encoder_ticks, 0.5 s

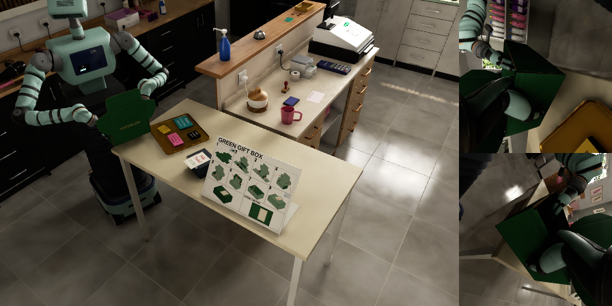R joints 40 49 -50 112 81 -63 -20, 430 -104 949, 34 -3 -94, 2 100 -2, 4, tips 13 31 104, 19 48 105, 3 48 105. L joints 19 36 -32 120 62 -73 -29, 419 107 942, 54 4 -84, -5 100 2, 5, tips 10 -32 104, 18 -49 105, 3 -50 105. Torso joints 343. Base. Camera 2023 -492 2113, -61 45 -65, 61 79 -2
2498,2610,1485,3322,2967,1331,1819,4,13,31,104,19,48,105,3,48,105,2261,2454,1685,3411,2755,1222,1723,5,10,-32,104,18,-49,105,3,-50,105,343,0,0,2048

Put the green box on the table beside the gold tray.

2497,2611,1485,3322,2969,1331,1817,0,14,49,97,17,36,100,4,42,103,2261,2453,1685,3412,2754,1220,1724,0,11,-44,99,17,-42,102,4,-45,103,343,7,40,1999
